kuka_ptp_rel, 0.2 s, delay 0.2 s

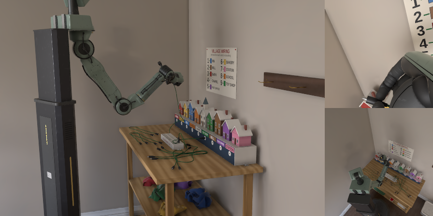R joints 28 27 105 48 -78 25, 721 -92 363, 37 75 -55, 92 -36 14, 0, tips 23 42 128, 25 65 131, 8 54 75, -13 51 67. Torso joints 691. Base. Camera -1096 -1793 613, 70 69 -17, 70 -71 -2

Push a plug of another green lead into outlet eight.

PTP_REL {A1 1.37, A2 2.50, A3 1.91, A4 0.40, A5 2.19, A6 8.75}
